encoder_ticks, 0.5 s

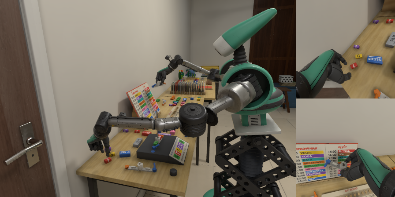R joints 68 67 -38 112 -118 79 -108, 568 -279 270, 21 39 -90, 88 -47 0, 10, tips 15 29 124, 15 64 125, 7 45 63, -10 43 56, -22 42 51. L joints 73 50 -54 49 97 -65 -36, 641 403 69, -8 -15 -98, -89 45 1, 17, tips 15 -24 124, 15 -70 125, 6 -43 74, -10 -40 66, -21 -39 60. Torso joints 213. Base. Camera 182 1073 519, 32 -91 -25, -95 -32 -4
2816,2810,1619,3327,702,2942,825,10,15,29,124,15,64,125,7,45,63,-10,43,56,-22,42,51,2873,2620,1431,2610,3153,1314,1635,17,15,-24,124,15,-70,125,6,-43,74,-10,-40,66,-21,-39,60,213,0,0,2048

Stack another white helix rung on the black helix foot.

2868,2645,1560,3377,711,2971,785,0,16,41,121,17,53,122,7,45,63,-10,43,55,-21,42,51,2873,2619,1431,2610,3153,1314,1635,17,15,-24,124,15,-69,125,6,-43,74,-10,-40,66,-21,-39,60,213,0,0,2048
